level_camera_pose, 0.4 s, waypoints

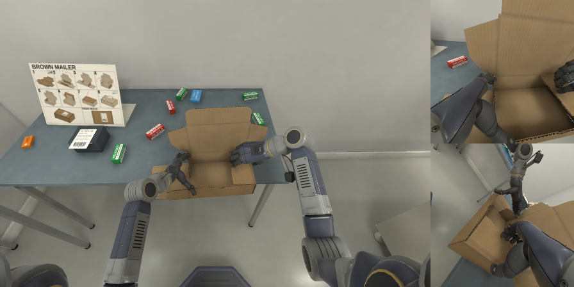R 115 594 396, -7 95 31, -100 -6 -5, 64, tips 15 8 124, 21 88 125, 4 87 125, -13 86 122, -27 88 109. L -85 624 368, 65 75 14, 22 -1 -98, 96, tips 15 36 106, 22 -129 108, 4 -131 108, -13 -131 104, -31 -125 83. Base. Head 0 50. Camera 691, 0 77 64, 100 0 0
R529648349493595531400494495064t500500500i500500500m500500500r500500500l500500500 L479656342565575514522499402096t500500500i500500500m500500500r500500500l500500500 B500500500 E500500

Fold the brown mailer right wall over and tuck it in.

R528658350494587549400497493026t502526497i500483499m500491500r500495500l500494500 L480658341565575513521498402096t496496502i477496491m516517506l500500501
